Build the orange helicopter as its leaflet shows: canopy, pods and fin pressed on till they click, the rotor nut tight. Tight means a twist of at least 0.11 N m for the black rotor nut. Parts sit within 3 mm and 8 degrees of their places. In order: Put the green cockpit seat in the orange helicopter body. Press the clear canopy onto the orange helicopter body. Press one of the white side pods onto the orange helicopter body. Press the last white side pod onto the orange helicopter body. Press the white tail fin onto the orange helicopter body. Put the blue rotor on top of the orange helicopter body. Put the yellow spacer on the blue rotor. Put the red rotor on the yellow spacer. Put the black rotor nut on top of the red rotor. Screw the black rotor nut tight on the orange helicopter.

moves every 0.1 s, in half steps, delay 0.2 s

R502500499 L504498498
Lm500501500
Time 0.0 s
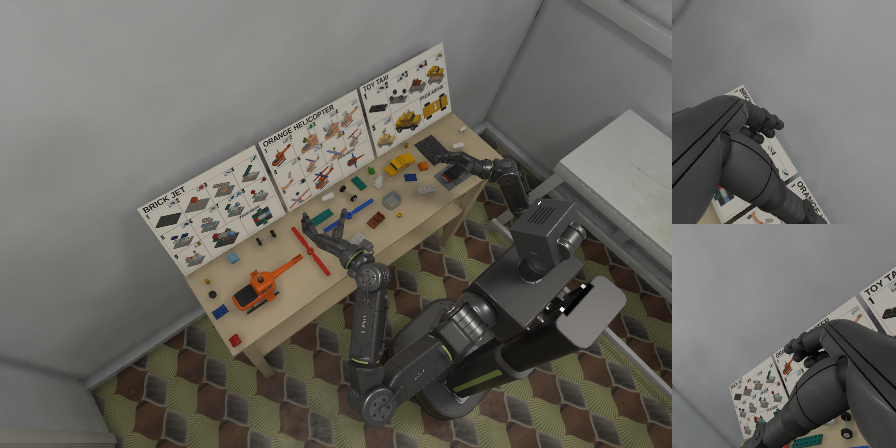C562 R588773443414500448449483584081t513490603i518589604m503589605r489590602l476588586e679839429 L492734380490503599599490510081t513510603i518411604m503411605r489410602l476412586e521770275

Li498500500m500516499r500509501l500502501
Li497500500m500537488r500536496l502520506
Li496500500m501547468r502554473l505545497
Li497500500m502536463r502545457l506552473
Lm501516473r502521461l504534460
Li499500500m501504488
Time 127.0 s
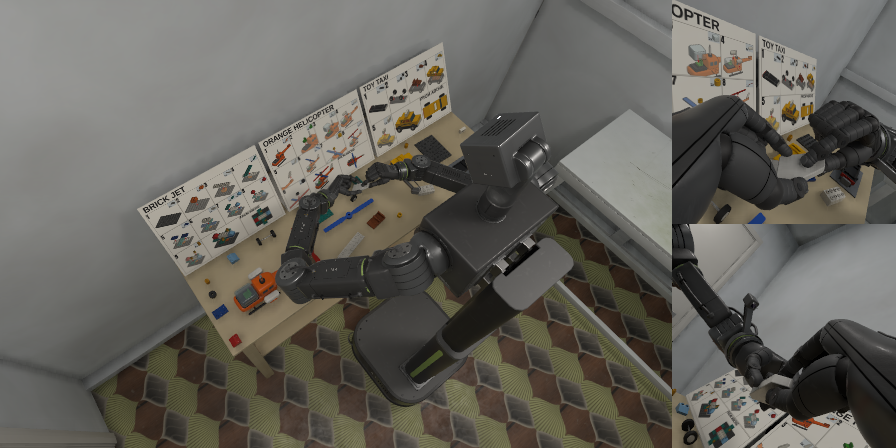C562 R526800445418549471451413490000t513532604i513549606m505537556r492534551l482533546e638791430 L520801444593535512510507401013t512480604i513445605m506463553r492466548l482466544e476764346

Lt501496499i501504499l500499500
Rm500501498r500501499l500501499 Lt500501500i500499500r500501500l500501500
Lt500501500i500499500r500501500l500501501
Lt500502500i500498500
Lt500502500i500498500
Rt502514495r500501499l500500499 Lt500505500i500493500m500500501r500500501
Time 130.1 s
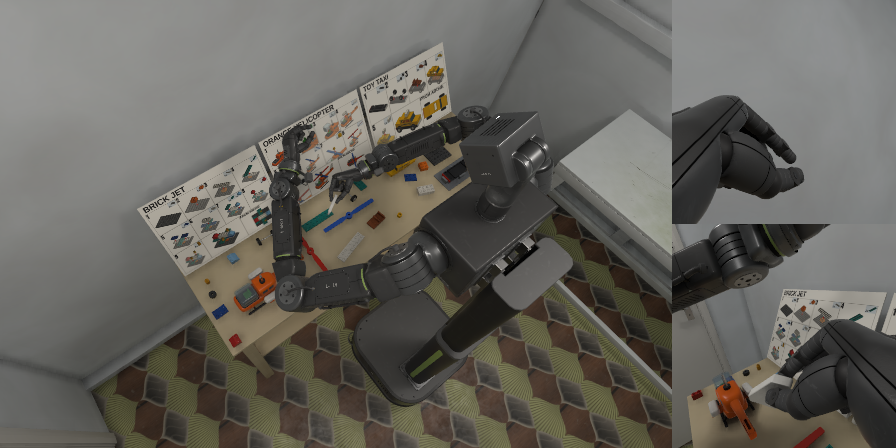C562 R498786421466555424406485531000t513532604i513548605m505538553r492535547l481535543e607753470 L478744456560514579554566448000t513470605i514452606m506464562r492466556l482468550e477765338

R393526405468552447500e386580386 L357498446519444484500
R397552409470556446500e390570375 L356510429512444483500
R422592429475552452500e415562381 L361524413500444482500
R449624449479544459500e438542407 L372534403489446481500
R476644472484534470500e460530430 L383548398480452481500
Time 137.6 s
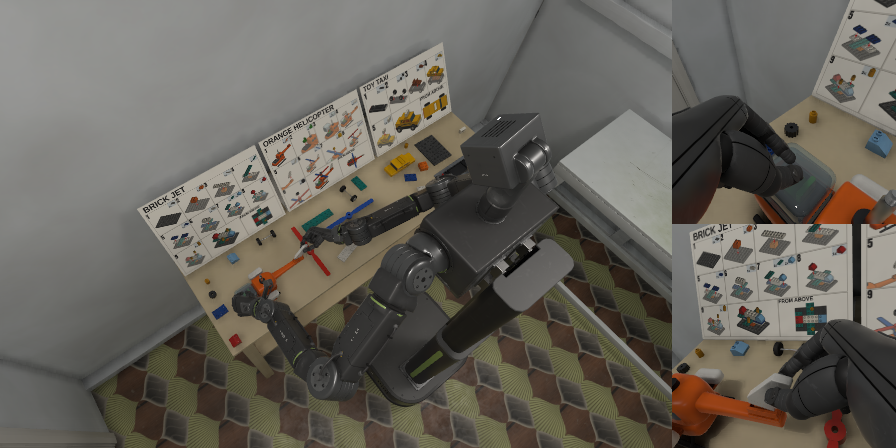C562 R476824397435556449439500579000t514532604i513548605m505538553r491536547l481535542e586783429 L428829359489579561598500519000t513469604i513452605m506464562r492466556l482468550e499759286

R504500498505500497500
R499500498507500492500
R498500496508500489500 Lt495502500
R496498495511500486500
R494498492514500482500
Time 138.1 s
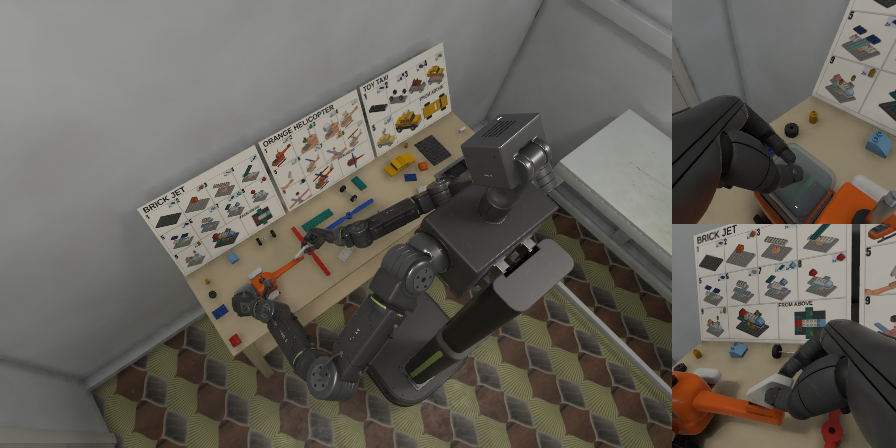C562 R476824397435559452439497579000t514532604i513548605m505538553r491536547l481535542e587784428 L428829359489578561598500519000t513468605i513452605m506464562r492466556l482468550e499759286

R491496491518500476500
R489496490521500475500 Lt495503499
R491498491518500476500
R495504494t500514495i503485494
R498508496 Lt494502500
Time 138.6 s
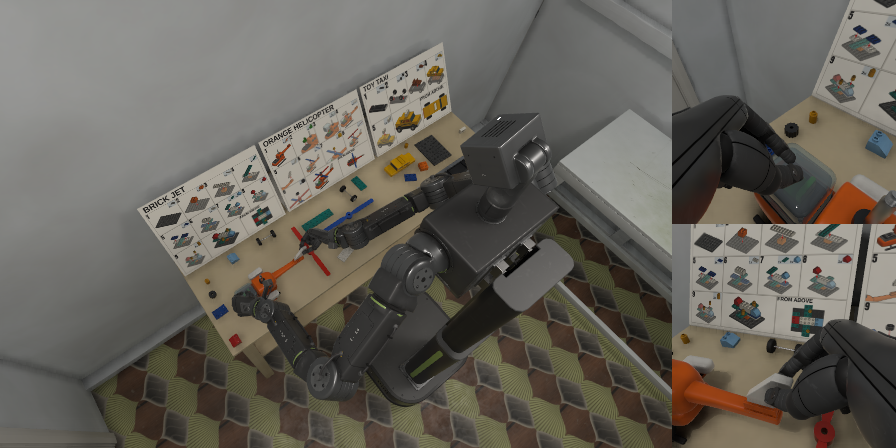C562 R474824396443571459439497579000t514532604i513548605m505538553r491536547l481535542e581781428 L428829359489579561598500519000t513469604i513452605m506464562r492466556l482468550e499759286

R502512499 Lt497502500i500501500
R502512499 Lt499496499i501506498m500500499r500500499
Lt501492497i502510496m500500498r500500497l500500498
Lt501490497i502511496m500500497l501500498
Li501507497m500500497
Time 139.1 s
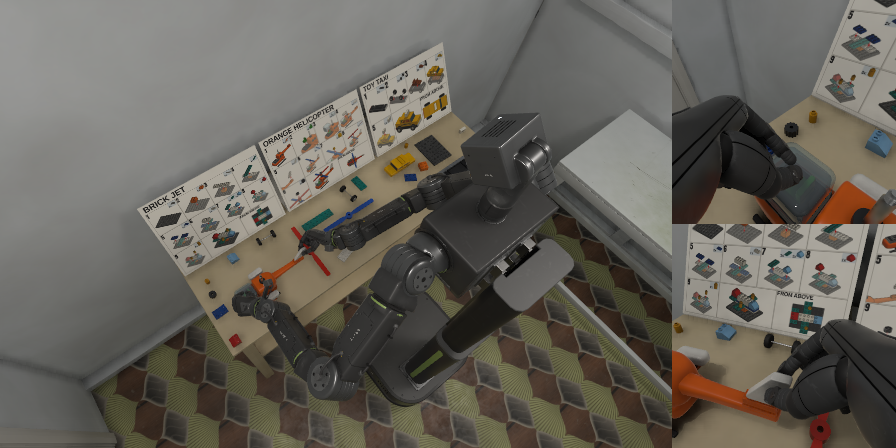C562 R474826395447575462439497579000t514532604i515548606m505538553r491536547l481535542e578779426 L429829359489579561598500519000t513468604i514456604m506464562r492466555l482468550e499760286

Lm500500497r499500498l501499498
Lt497502501i499494502m500500503r499500502l500500501
Lt497503501r500500502
Lt496503501r500501502
Lt496503501i499495501r500500502l500500501
R500500500 Li499494501l500500501
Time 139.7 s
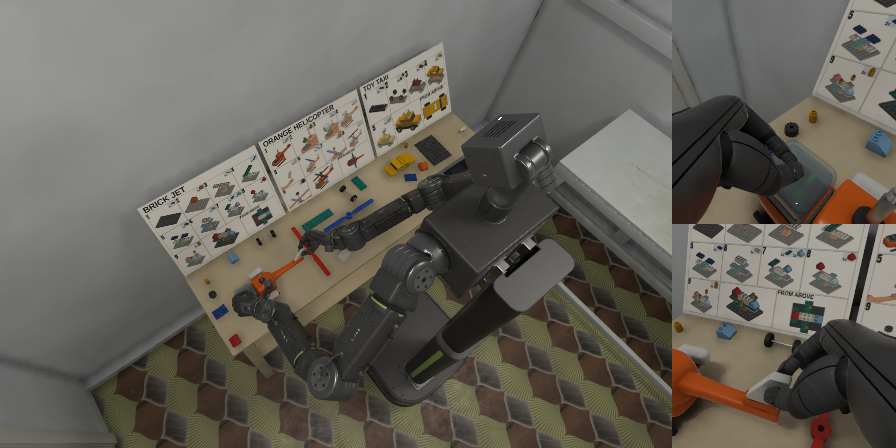C562 R474826395447575462439497579000t514532604i515548606m505538553r491536547l481535542e578779426 L429829359488579561598500519000t515467604i514456604m506464561r492466554l482467548e499760286

Lt495503501
Lt495504501i499495502
hold
R503502501 Lt495505501i499496501
Lt495505501
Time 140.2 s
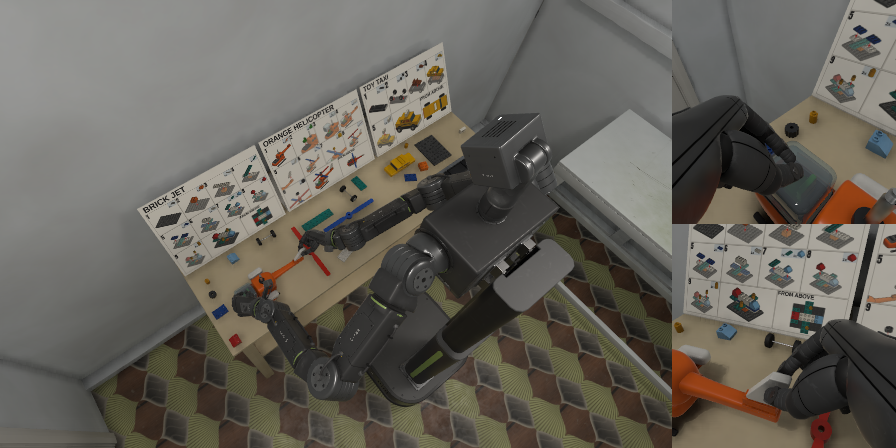C562 R474825395447576462439497579000t514532604i515548606m505538553r491536547l481535542e578779426 L428829359488578561598500519000t514467604i513453605m506464562r492466556l482468550e499760286

Rt500507497i500492497
Rt499500500i500499500 Lt495505501
Rt500499500i500501500
Rt499499500i500502500 Lt495505501
Rt500498500i500502500 Li500500501
Rt500497500i500503500
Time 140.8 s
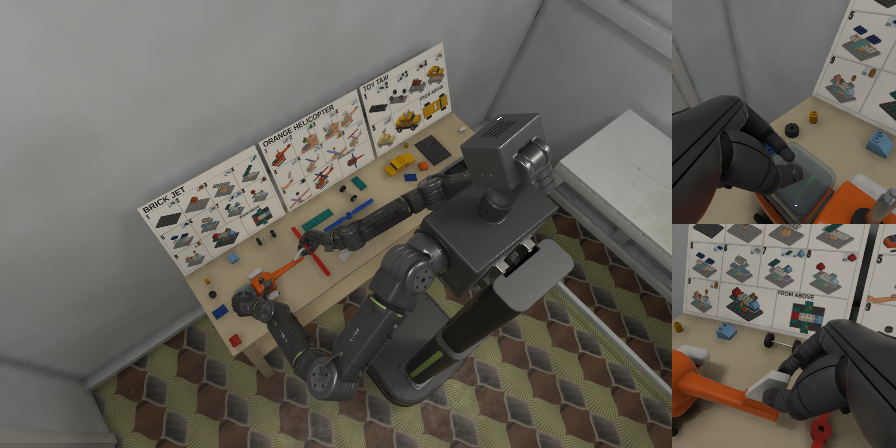C562 R474826395447576462439497579001t515530605i515550606m505538553r491536547l481535542e578779426 L428829359488579561598500519000t513468605i513450606m506464562r492466556l482468550e499760286

Rt499491500i499507500m500499503r500499503l500499503 Lt495506500i500501500
Rt499493500i499506500m500499506
Rt498495500i498504500m500498506r500498506l501498505 Li500501499
Rm500500505r500499503l501500503
Rm500500504 Li500501499
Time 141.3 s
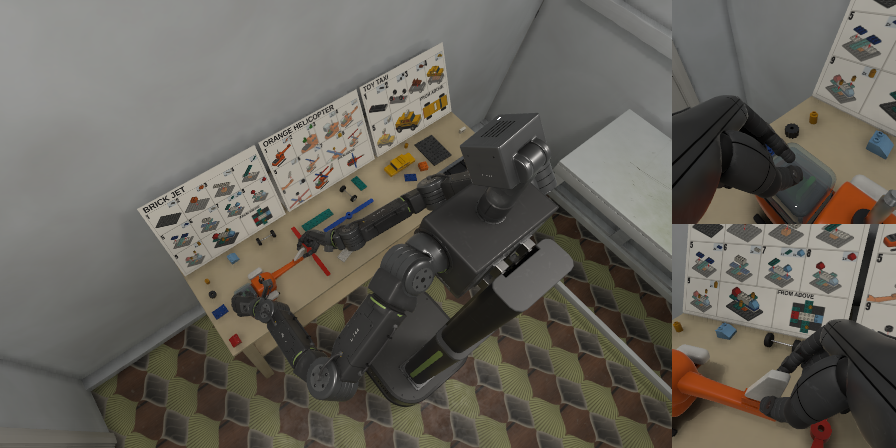C562 R474826395447576462439497579011t514523605i514557606m505537557r491535549l481534545e578779426 L428829359488579561598500519000t513469604i513451606m506464562r492466556l482468550e499760286

Rm500500502r500500502l500500501 Li500501500
R504486500m500500502l500500501 L505492497t495512501i499494500
R509466505l500500501 L506476493t495513501i499494500
R524452518r500500502l500500501 L507452488498502501500t496514501i500494500
R547452539500502500500e537498560 L512424483497502499500t500511500i500491500
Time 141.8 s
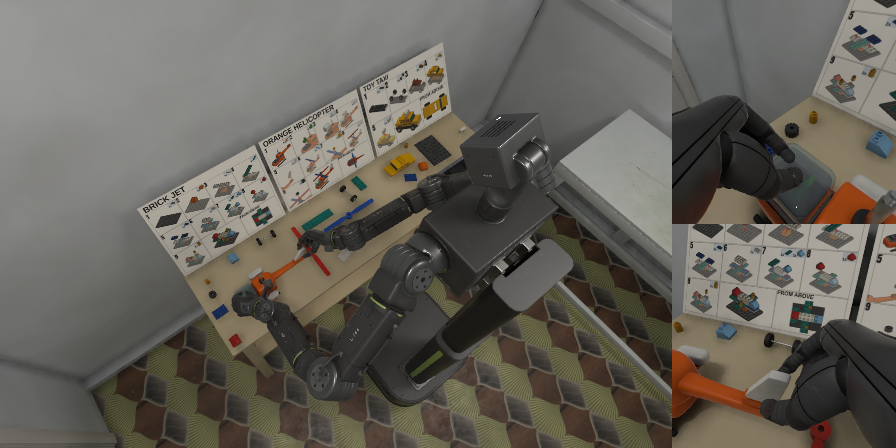C562 R474825395447576462439497579012t513522605i513557606m505536562r491534554l482534548e579779426 L428828359489579561598500519004t511473604i513450605m506464562r492466556l482468550e499759286

R576462562e563502576 L525400488496506497500t504509499i500487500
R598476582500504500500e587502590 L542380504493510494500t504510500i500483500e493404461
R614486596500504500500l501500501e605502592 L559370523489514492500t503513500i500482500e505422464
R620492605500506500500e615496589 L573366538488518488500t501511500i500486500e517448470
R624494607499506498500e623488583 L589384553487524486500e517480481
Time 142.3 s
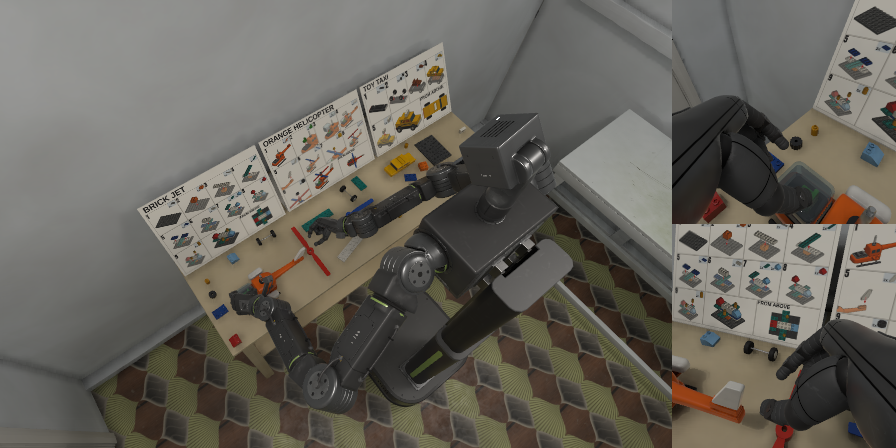C562 R485818405446576463440497580012t513522605i513557606m505536562r491534555l482534549e587779437 L432812357491580559599499516030t512491605i513432606m506464562r492466556l482468550e498747279

R624496607499506498500l500499500e627480577 L602416571488532484500e510508498
R626496606499506498500e631472571 L612454586490538485500e496536515
R626496606l500499500e632462564 L614490601493540486500e480548532
R627496608502506499500e633454557 L612512611496542486500e457536545
R625496609 L611524618499544489500e434516558
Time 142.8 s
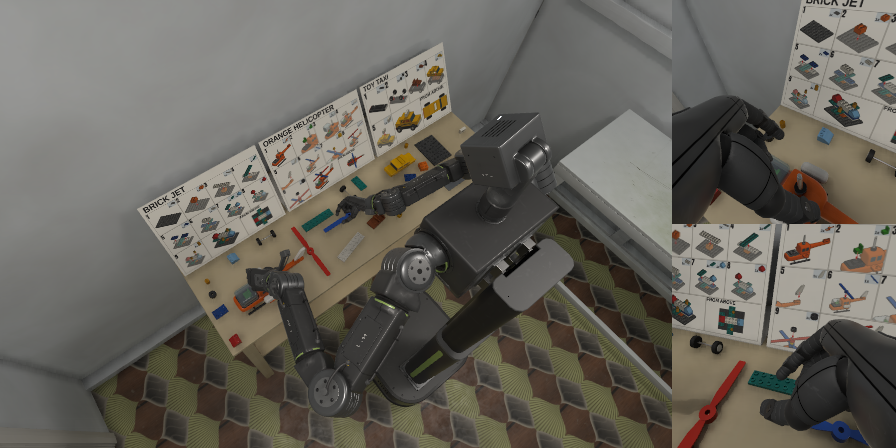C562 R508817425446576465443498582012t513522605i513557606m505536562r491534555l482533550e611777453 L449795368508585552600491500045t512500604i513421605m506464562r492466556l482468550e500743276

R625496609499506498500 L607528619503544492500
R625496609499506498500 L606530620506544493500
R627496608499506498500 L602534618508544494500
R626494606e621424512 L602538618509544496500
R624494603500504500500e609422506 L600548617511544499500
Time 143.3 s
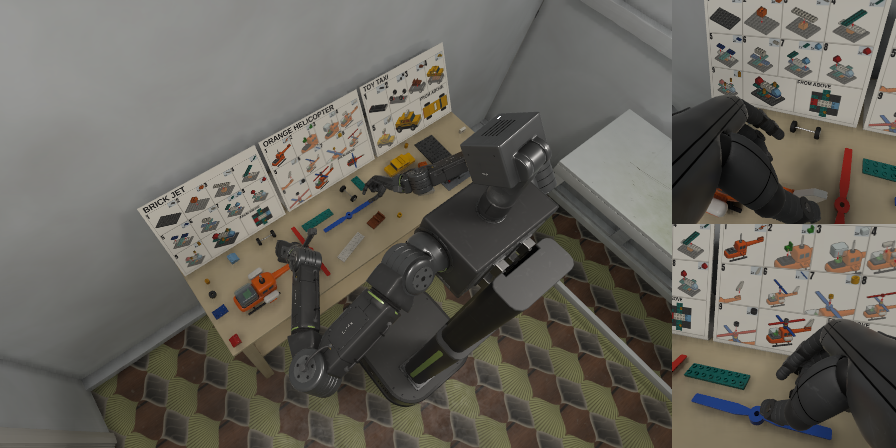C562 R532816446445577467446498584012t513522605i513557606m505536562r491534555l482533550e636767462 L471800391527584547595485472045t512500604i513421605m506464562r492466556l482468550e489748287

R617494597500504500500 L600560617513544500500
R603496586499506498500 L596572614514544502500
R582496570 L592584609515542504500
R555498547 L589594604516540506500
R532498525 L585600599516538506500
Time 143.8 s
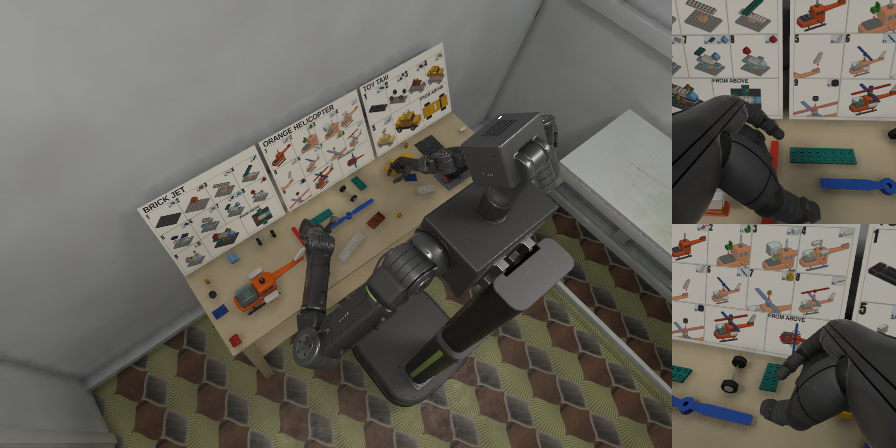C562 R554815465444577468449499586012t513522605i513557606m505536562r491534555l482533550e657753463 L489811412541580543583487446045t512500604i513421605m506464562r492466556l482468550e489767303

L583602596516538506500
L578598589516536506500
L568584578513530505500
L556568562511524504500
L538546542508516503500
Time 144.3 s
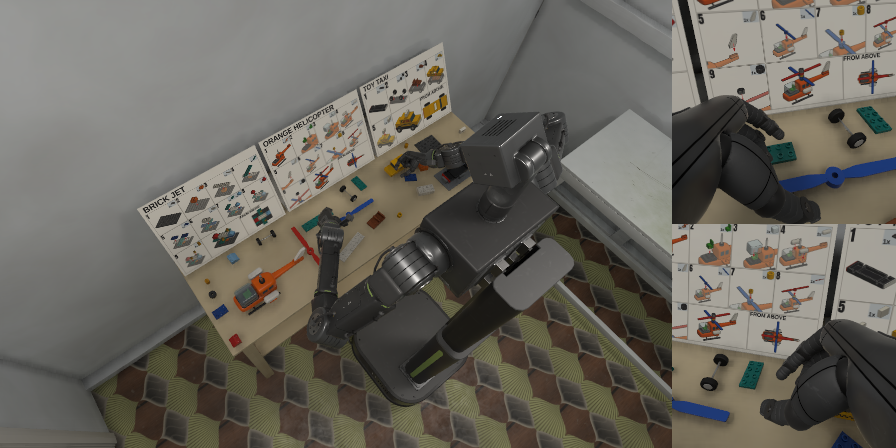C562 R559815470445577469450499586012t513522605i513557606m505536562r491534555l482533550e663749462 L505830431549578540568495426045t512500604i513421605m506464562r492466556l482468550e496782320

L523526525
hold
hold
hold
hold
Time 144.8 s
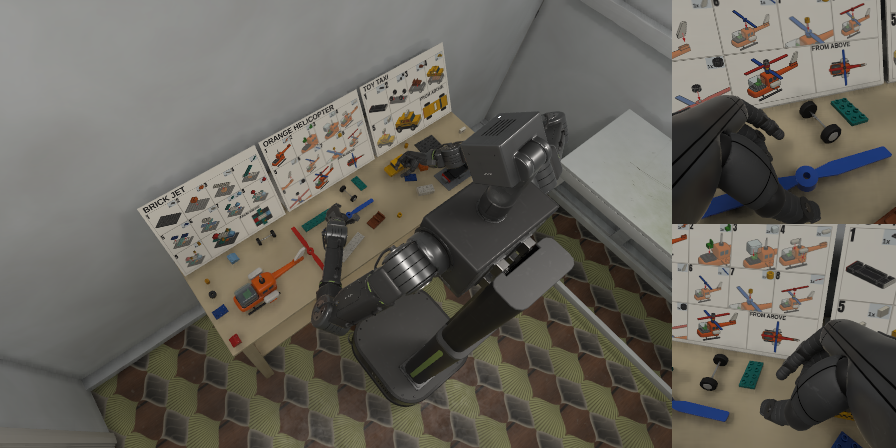C562 R559815470445577469450499586012t513522605i513557606m505536562r491534555l482533550e663749462 L511838438551577538561499421045t512500604i513421605m506464562r492466556l482468550e499786330

hold
hold
L498500496
R498500496
hold
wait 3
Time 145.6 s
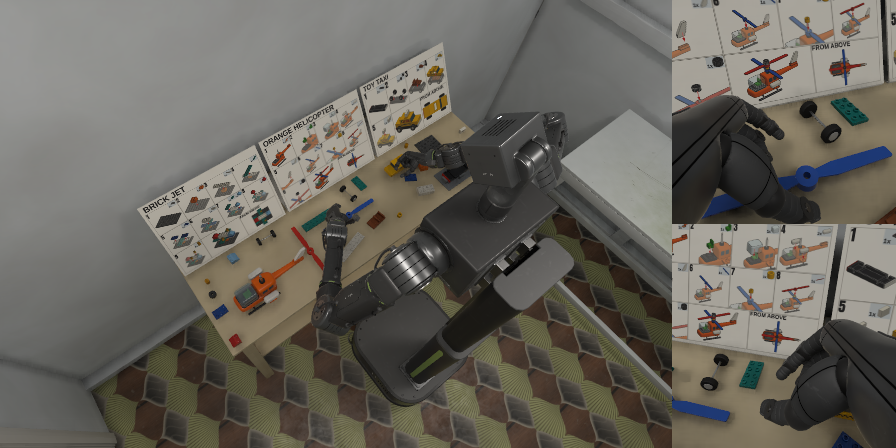C562 R559815470445577469450499586012t513522605i513557606m505536562r491534555l482533550e662749462 L511838438551577539561499421045t512500604i513421605m506464562r492466556l482468550e499786330

L503518507t500494500i500505500
L509536518501502502500t500489500i500511500
L513548523t500496500i500503500
L515550522t500492500i500507500m500500498r500500498l500499499
L514548516t500499500i500502500m499500500r500500499l500499500
L514542511t500498500i500504500r500500501
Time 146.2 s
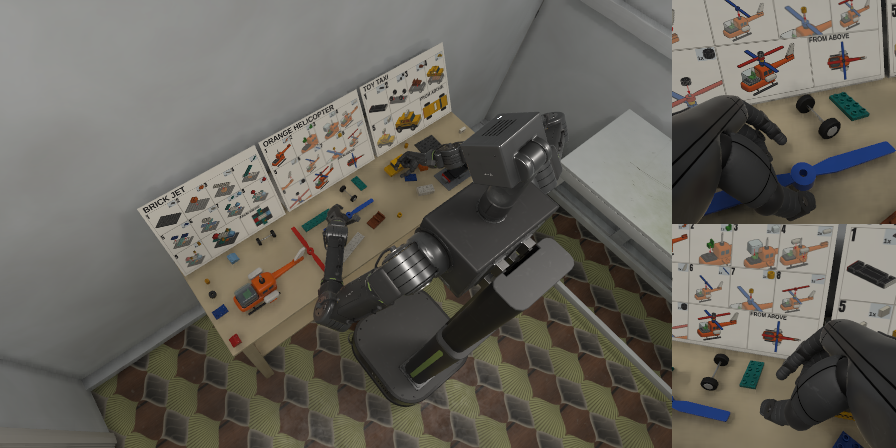C562 R559815470445577469450499586012t513522605i513557606m505536562r491534555l482533550e662749462 L512843441551577538560500420034t512493605i513428606m506464562r492466556l482468550e500787333

L512530506t500499500i500502500m500500501r500500501l500500501
L505516502t500493499i500508499m500500499r500500499l500500499
Lt500499500i500501500m500499500r500500499l500501500
Lt500494499i500506499m500500499l501500499
Lt500499500i500502500m500500501r500500501l501500501
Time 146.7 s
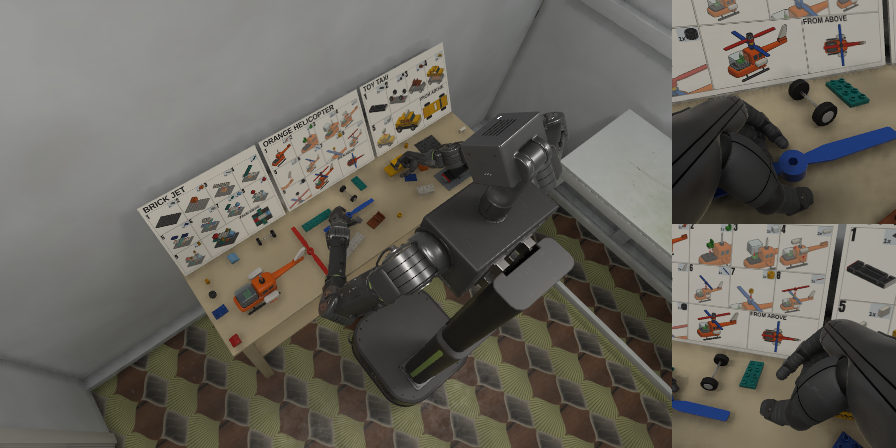C562 R559815470445577469450499586012t513522605i513557606m505536562r491534555l482533550e662749462 L514850443551577538560500420025t512487604i513435605m505464562r492466555l482467549e503789337

L501498497502500499500t500496500i500505500
Lt500497500i500504500l500500501
Lt500496500i500504500
Lt500496500i500504500
Li500504500
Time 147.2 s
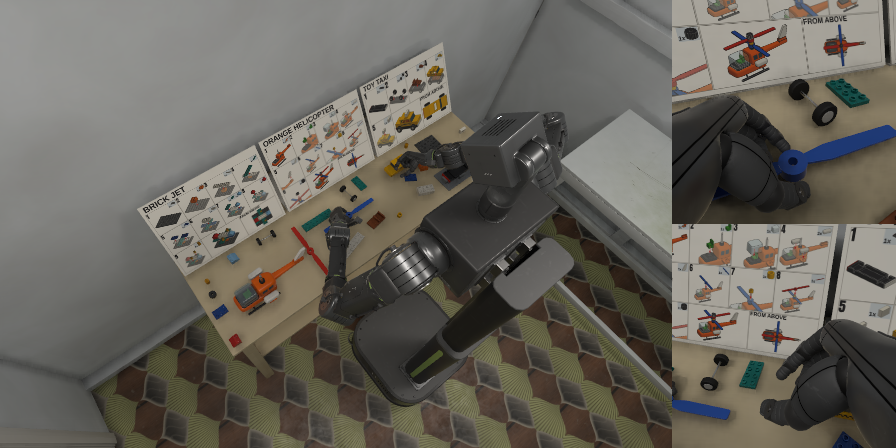C562 R559815470445577469450499586012t513522605i513557606m505536562r491534555l482533550e662749462 L514850443551577539560500420019t513483604i513440605m505464562r492466556l482467550e503789337

Lt500497500i500504500
Lt500497500i500504500
Lt500499500i499500500
Lt500496499i500504499l500500499
Lt501493499i501507498m500500498r500500497l500500498
Lt500495499i501506498m500500497
Lt500495499i501506499l501500498
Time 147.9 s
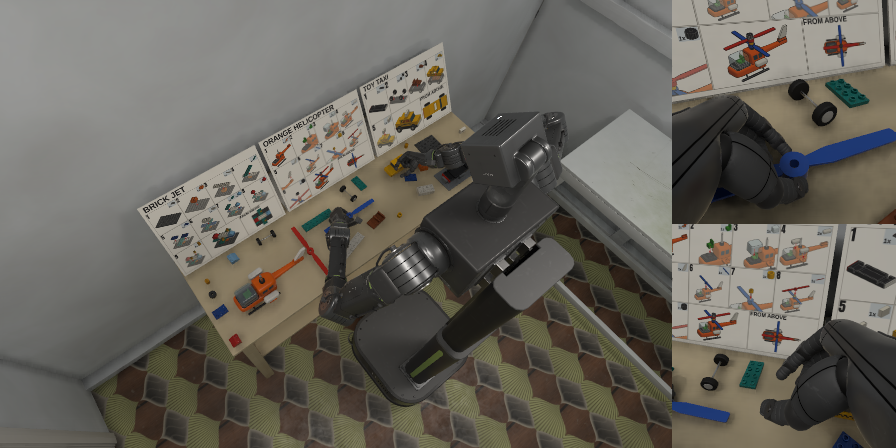C562 R559815470445577469450499586012t513522605i513557606m505536562r491534555l482533550e662749462 L514850443551577539560500420013t513479604i513444605m505464562r492466555l482467550e503789337

Lt500494499m500500497r500500498l501500498
Lm500500497r500500498
Lt501493499i501507499r500500498l500500498
Li501508498m500500497r500500498l500500498
Lt501492499
L499496498t500491498i501508498r500499498l500499499
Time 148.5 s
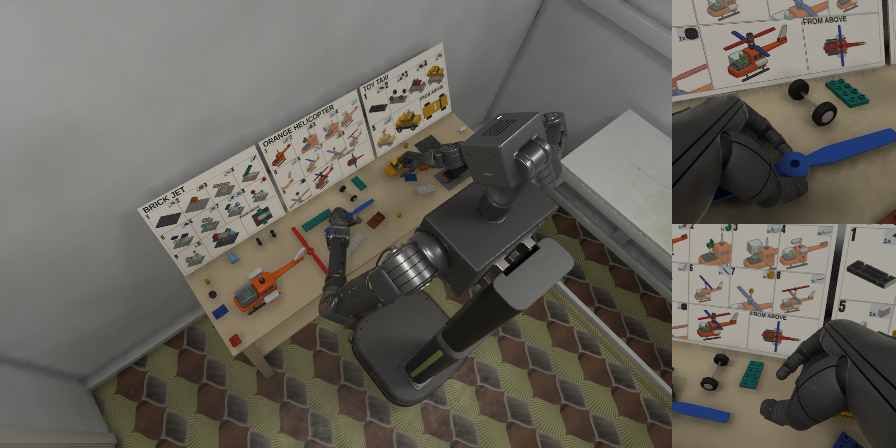C562 R559815470445577469450499586012t513522605i513557606m505536562r491534555l482533550e662749462 L514850443551577539560500420012t513479604i513445606m505464557r492466551l482467546e503789337

L499474498m500499498l500499499
L498448496500498500500i501508498l500499499
L493424486500492500500t501491498i501509498r500499499l500499499
L485412469500484500500i501510497r500499499l500499499e504496443
L471398443500472500500t501489498i501511497m500500499
L461388421500460500500t501488497i501512496r499499499l500500499
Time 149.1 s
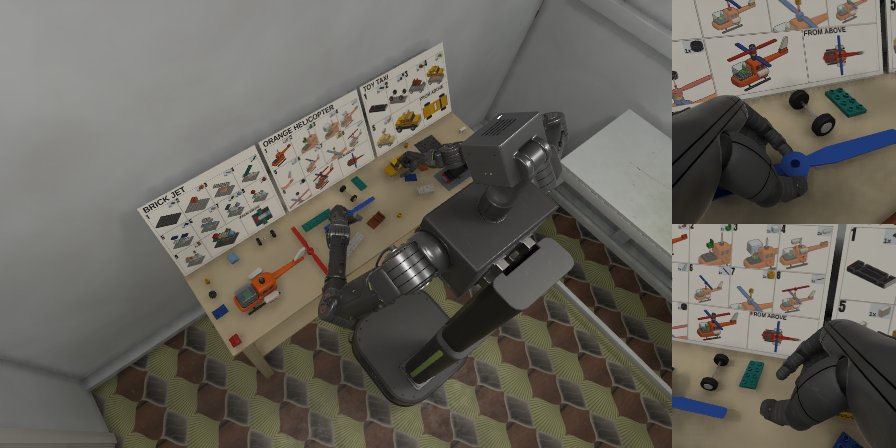C562 R559815470445577469450499586012t513522605i513557606m505536562r491534555l482533550e662749462 L514844442551577539561500421012t512478604i513445606m505463554r492465549l482466544e503789335

L450380404500452500500t501486496i502513496
L447378397501446502500
L443378394501444502500i502513496
L441378393501442502500
L435384391500440500500e541480423
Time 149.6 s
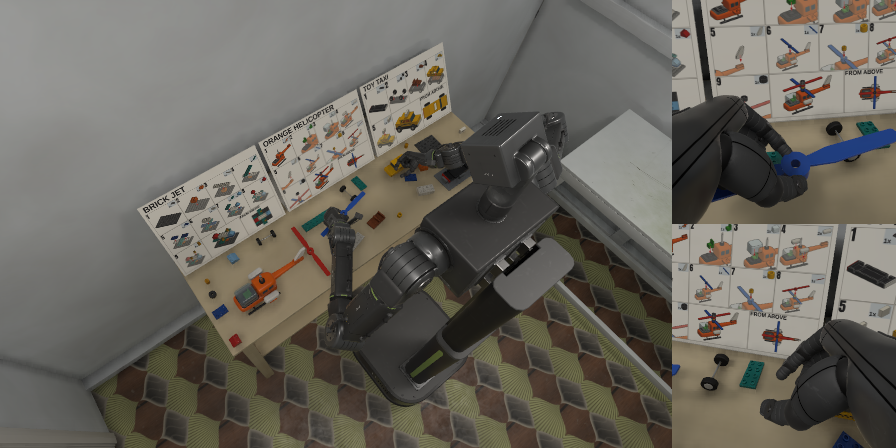C562 R559815470445577469450499586012t513522605i513557606m505536562r491534555l482533550e662749462 L506823429540577550578500438011t512478604i513446605m505463553r491464547l482465543e508788317

L429394388500438500500e540480430
L418412384500434500500e542480438
L407430383501430502500e544486448
L394456384501428502500e547490460
L384480387501426502500e545498474
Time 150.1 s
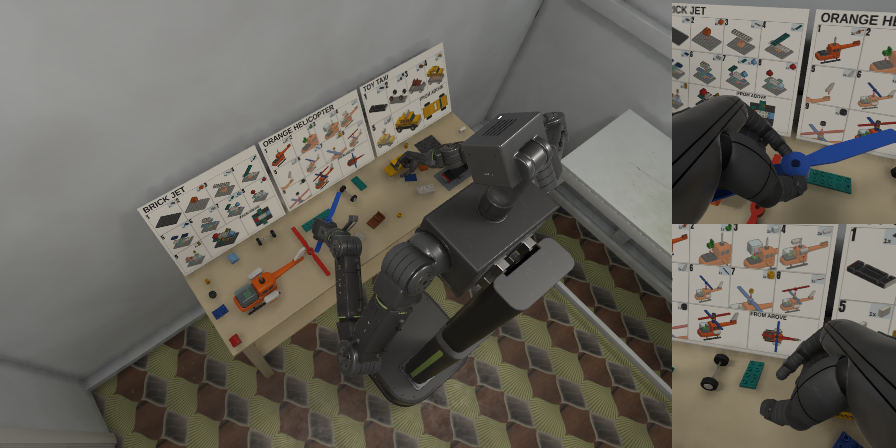C562 R559815470445577469450499586012t513522605i513557606m505536562r491534555l482533550e662749462 L493802409518577562596500473011t512478604i513446605m505463553r491464547l482465543e516784301

L378506392500428500500e543504488
L373526396498430501500e538512502
L373540401498432501500e532518516
L372548403498432501500e522522527
L377552408498434501500e511526537
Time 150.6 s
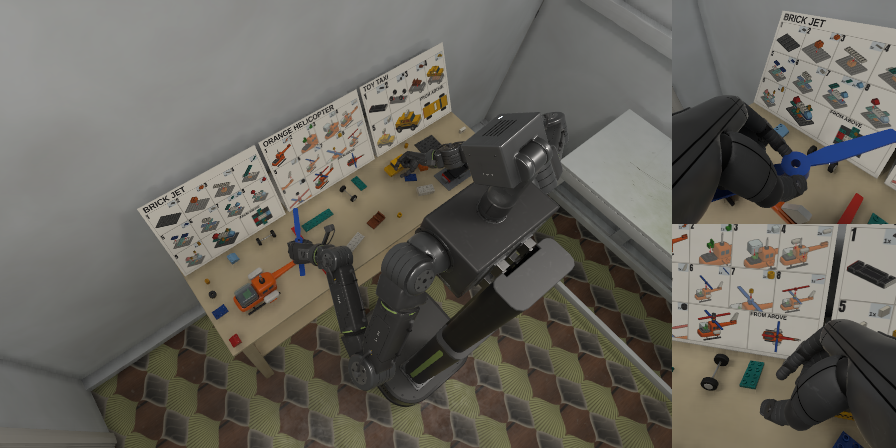C562 R559815470445577469450499586012t513522605i513557606m505536562r491534555l482533550e662749463 L470798388488576563598500518011t512478604i513446605m505463553r491464547l482465543e524783296

L387552416501440502500e503526543
L415552436499454503500e500522538
L445550458499468503500
L472536478
L488522488500492500500
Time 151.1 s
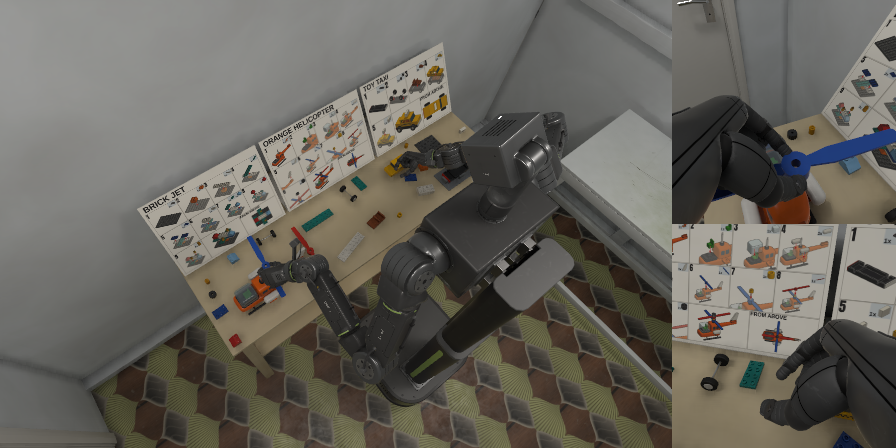C562 R559815470445577469450499586012t513522605i513557606m505536562r491534555l482533550e662749463 L446807372464577554583500555011t512478604i513446605m505463553r491464547l482465543e526787301

hold
hold
hold
L502500499
hold
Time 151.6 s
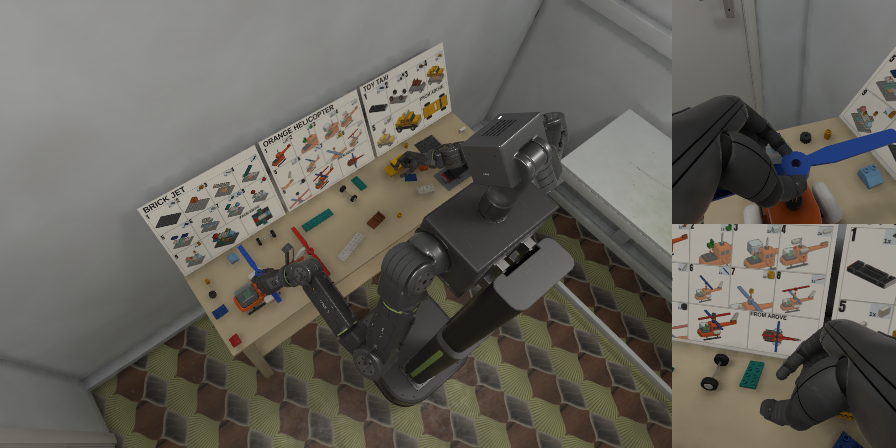C562 R559815470445577469450499586012t513522605i513557606m505536562r491534555l482533550e662749462 L442812369460577550579501561011t512478604i513446605m505463553r491464547l482465543e527789303

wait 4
L502502499
L502506499498500501500
L501510497
L499512498497500504500
L499514498
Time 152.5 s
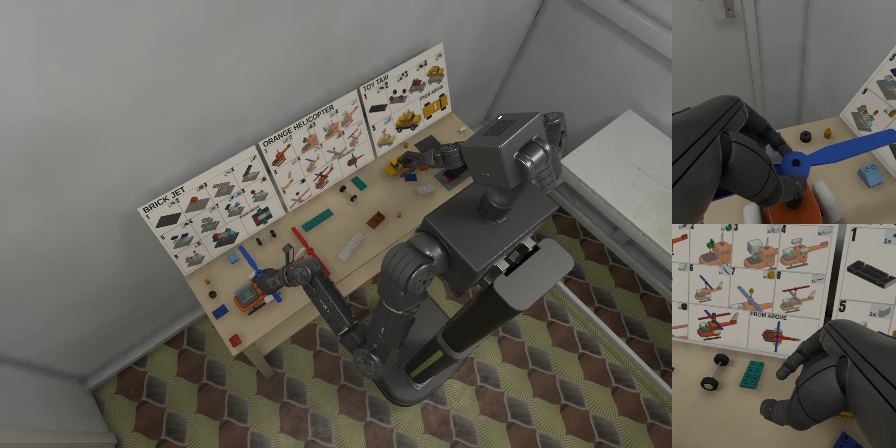C562 R559815470445577469450499586012t513522605i513557606m505536562r491534555l482533550e662749462 L443812369460577550579501561011t512478604i513446605m505463553r491464547l482465543e527789304

L501516497
L501516497
L501516497
L501516497
L501514497
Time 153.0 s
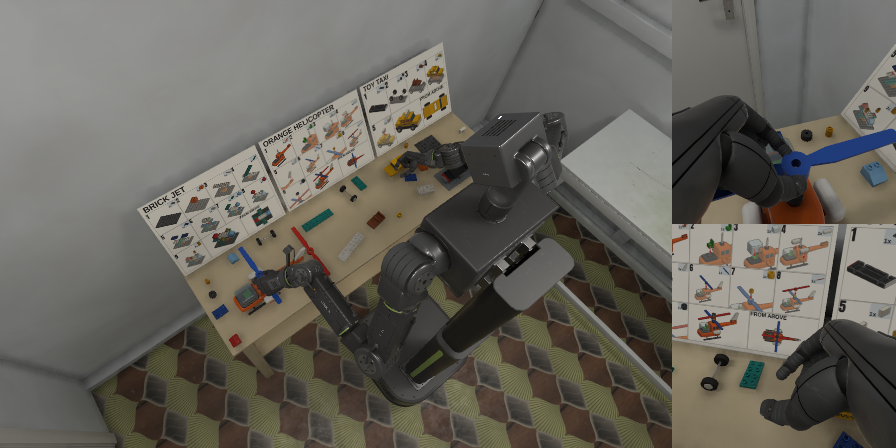C562 R559815470445577469450499586012t513522605i513557606m505536562r491534555l482533550e662749462 L442815369459577549579503561011t512478604i513446605m505463553r491464547l482465543e528789304

L502514499
L502514499
L501516497
L501516497
L501516497
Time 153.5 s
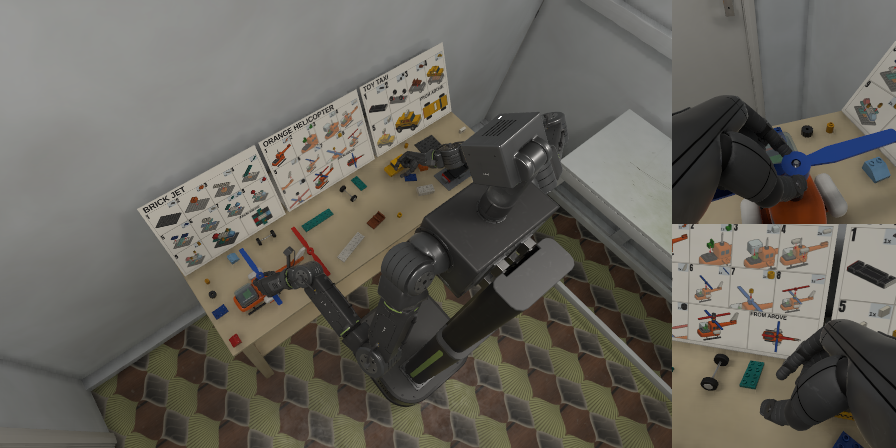C562 R559815470445577469450499586012t513522605i513557606m505536562r491534555l482533550e662749462 L442818369459577549579503561011t512478604i513446605m505463553r491464547l482465543e529790305

L502516499
L502514499
L502514499e497498499
L499514498e496498497
L499516498
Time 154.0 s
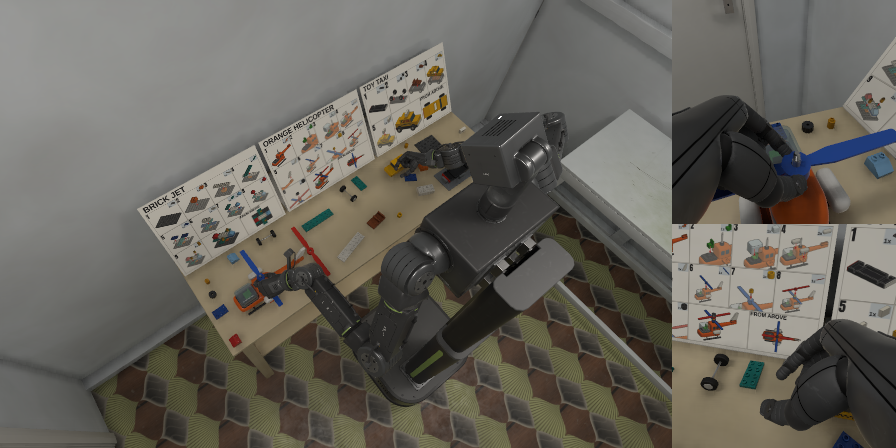C562 R559815470445577469450499586012t513522605i513557606m505536562r491534555l482533550e662749463 L442822369459577549579503561011t512478604i513446605m505463553r491464547l482465543e530790306

L501516497
L501516497
L501514497
L501512497
L501508497
